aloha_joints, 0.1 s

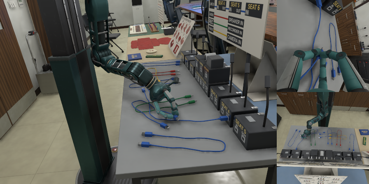R joints 34 -18 109 32 -56 45, 404 -190 41, 58 -61 -54, -43 -80 42, 4, tips 0 -14 151, 0 0 143, -14 8 151. Torso joints 707. Base. Camera 483 -946 508, -25 87 -43, 97 23 -10
[0.588, -0.311, 1.901, 0.563, -0.973, 0.780, 0.02, 0.000, -0.014, 0.151, 0.000, 0.000, 0.143, -0.014, 0.008, 0.151, 0.707, 0.000, 0.000, 0.000]

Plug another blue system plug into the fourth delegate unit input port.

[0.629, -0.265, 1.936, 0.628, -1.126, 0.660, 0.00, 0.000, 0.003, 0.142, -0.008, -0.004, 0.138, 0.009, -0.005, 0.136, 0.707, 0.000, 0.000, 0.001]
